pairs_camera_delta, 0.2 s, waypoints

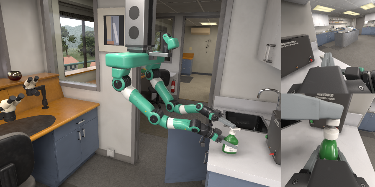R 531 293 1081, 90 44 2, -11 27 -96, 49. L 517 182 1056, 46 35 -82, -89 11 -45, 0. Base. Camera 1559, 3 -96 -28

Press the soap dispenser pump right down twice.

R: position x=-1 y=+1 z=+1 grip=-10 | L: position x=-1 y=+15 z=+5 rotation rx=+0.8 ry=-0.1 rz=+0.5 grip=+5 | base forward=+0 left=+0 turn_left=+0.0
